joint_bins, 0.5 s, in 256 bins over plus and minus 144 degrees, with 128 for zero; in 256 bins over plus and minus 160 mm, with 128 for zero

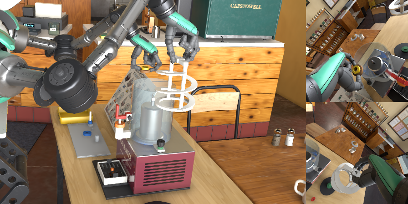R joints 91 52 -48 92 -112 100 -151, 533 -288 532, 0 0 -100, 100 1 0, 18, tips 15 32 124, 24 65 125, 6 65 125, -10 43 56, -22 41 51. L joints 70 22 -46 95 48 -93 28, 545 30 394, 0 0 -100, -91 41 0, 19, tips 17 -23 107, 17 -69 108, 6 -45 65, -10 -42 58, -22 -41 52. Torso joints 334. Base. Camera 117 -1238 790, 32 88 -36, 95 -32 8

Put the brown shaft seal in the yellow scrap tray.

128 128 128 128 128 128 128 10 128 128 128 128 128 128 128 128 128 128 128 128 128 128 128 117 144 135 143 129 127 134 10 128 128 128 128 128 128 128 128 128 128 128 128 128 128 128 128 128 128 128
